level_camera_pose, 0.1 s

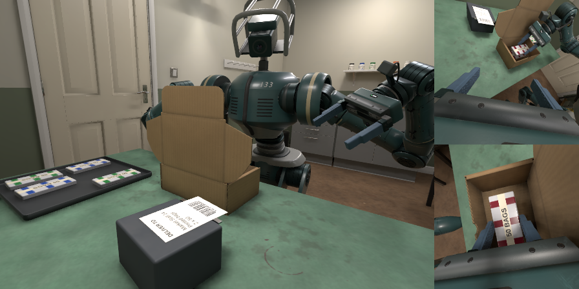R -17 202 582, 36 89 -28, -60 -1 -80, 54. L 267 92 525, -83 56 -3, -19 -24 95, 110. Base. Camera 1070, 0 24 97, 100 -2 0
R496551395536589472440499420054 L567523381417556497481476595110 B500500500

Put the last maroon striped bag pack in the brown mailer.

R496557395536589472440499420049
